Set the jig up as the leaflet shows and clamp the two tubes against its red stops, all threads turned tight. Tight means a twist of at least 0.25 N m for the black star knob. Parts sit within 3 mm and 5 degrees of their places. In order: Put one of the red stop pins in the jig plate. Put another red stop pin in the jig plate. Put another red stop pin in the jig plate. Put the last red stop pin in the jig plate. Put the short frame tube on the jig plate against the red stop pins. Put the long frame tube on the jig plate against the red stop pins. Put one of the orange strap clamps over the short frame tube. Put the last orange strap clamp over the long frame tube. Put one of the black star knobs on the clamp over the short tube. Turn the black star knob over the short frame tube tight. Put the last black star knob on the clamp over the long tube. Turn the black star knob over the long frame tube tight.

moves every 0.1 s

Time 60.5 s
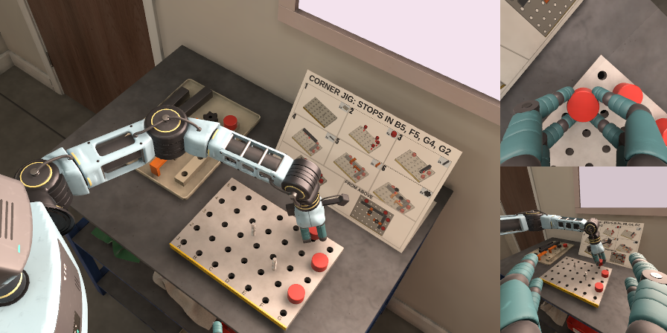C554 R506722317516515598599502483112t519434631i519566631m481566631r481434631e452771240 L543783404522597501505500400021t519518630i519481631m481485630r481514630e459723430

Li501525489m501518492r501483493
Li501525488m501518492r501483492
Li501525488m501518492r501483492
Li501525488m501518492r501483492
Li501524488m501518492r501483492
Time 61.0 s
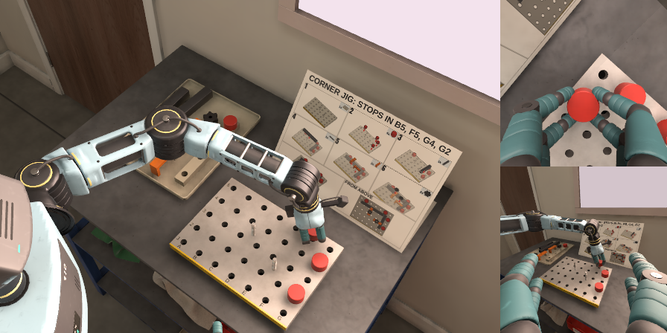C554 R506722317516515598599502483112t519434631i519566631m481566631r481434631e452771240 L543784404522597502505501400021t519518630i519481631m481485630r481514630e459724430

L498499500i501524488m501518492r501483492
L498501499500500501500i501524488m501517492r501483492
L498502499i501524489m501517492r501483492
L499503499i501524489m501517492r501483492
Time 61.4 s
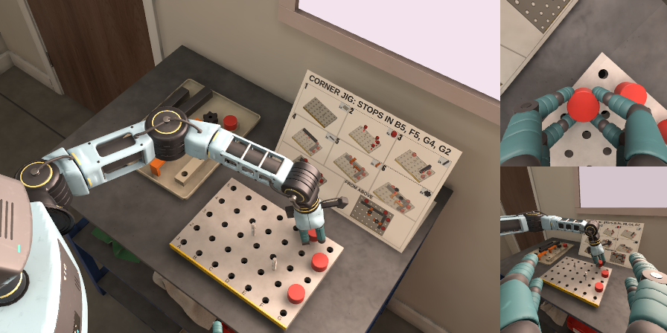C554 R506722317516515598599502483112t519434631i519566631m481566631r481434631e452771240 L543785404522598502505501400021t519518630i519481630m481485630r481514630e459724430

L499502500i501524489m501517492r501483492
L499502500i501524489m501517492r502483492
L498501500i501524489m502517493r502483493
L498501500i502524489m502517493r502483493
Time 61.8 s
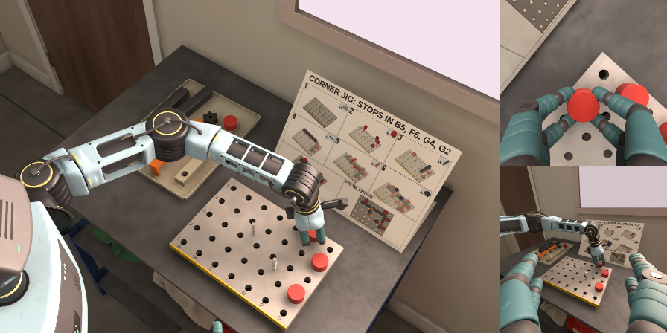C554 R506722317516515598599502483112t519434631i519566631m481566631r481434631e452771240 L543786404521598502505501400021t519518630i519481630m481485630r481514630e459724429

L498502500i502524489m502517493r502483493
Li502524489m502517492r502483492
Li502524489m502517492r502483492
Li502524489m502517492r502483492
Li502524489m502517493r502483493
Li502524489m502517493r502483493
Li502524489m502517493r502483493
L499502500i502524489m502517493r502483493
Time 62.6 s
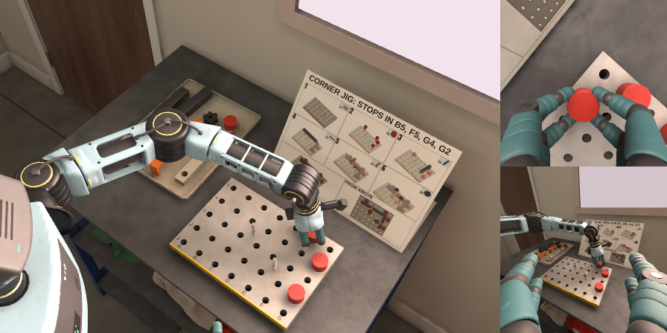C554 R506722317516515598599502483112t519434631i519566631m481566631r481434631e452771240 L543787404521598502505501400021t519518630i519481630m481485630r481514630e459725429

L499506500i502524489m502517492r502483492
L499508500i502525489m502517492r502483492
L498508500i502525489m502517493r502483493
Li502525489m502517493r502483493
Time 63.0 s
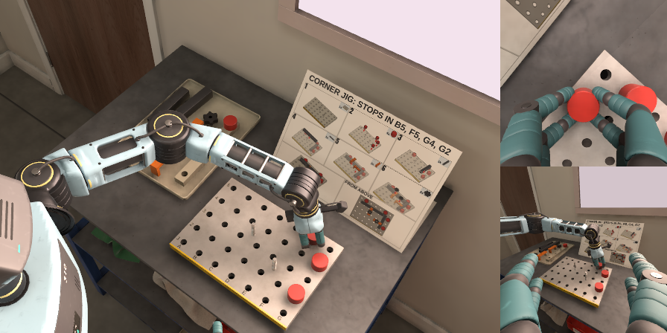C554 R506722317516515598599502483112t519434631i519566631m481566631r481434631e452771240 L543790404521598502505501400021t519518630i519481630m481485630r481514630e459726429

L498502500i502525489m502517493r502483493
Li502525489m502517493r502483493
Li502525489m502517493r502483493
Li502525489m502517493r502483493
L499501500t499489496i502519492m502513494r502487494
Lt500496499i501507498m501505499r501496499
L499500500t500501500i500499500m500499500r500501500
